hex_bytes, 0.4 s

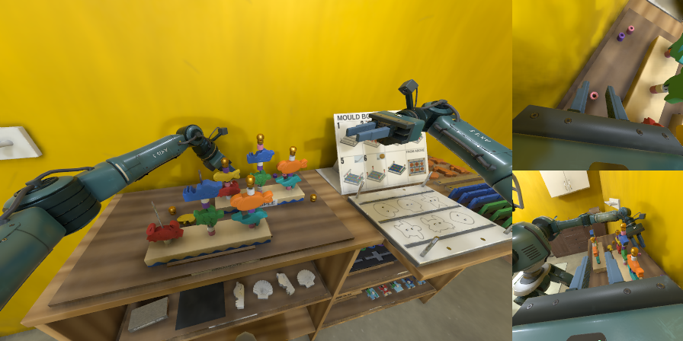R 246 140 404, -97 15 -19, -20 0 98, 27. L -85 336 550, 52 78 34, 54 0 -84, 31. Base. Camera 412, 0 52 86, 100 0 0

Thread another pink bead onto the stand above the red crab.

800800800800800800C0E6D57F894A800800800B83800800800
